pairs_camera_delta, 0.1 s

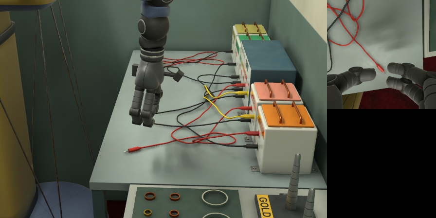R -42 30 1285, -7 90 44, -29 40 -87, 20, tips 0 -22 158, 15 20 160, -15 20 160. Base. Camera 682, 0 -90 -43

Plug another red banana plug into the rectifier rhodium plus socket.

position x=-26 y=+4 z=+4 rotation rx=+0.2 ry=-19.2 rz=-8.5 thumb thumb_x=+0 thumb_y=+0 thumb_z=+0 index index_x=+0 index_y=+0 index_z=+0 middle middle_x=+0 middle_y=+0 middle_z=+0 | base forward=+0 left=+0 turn_left=+0.0
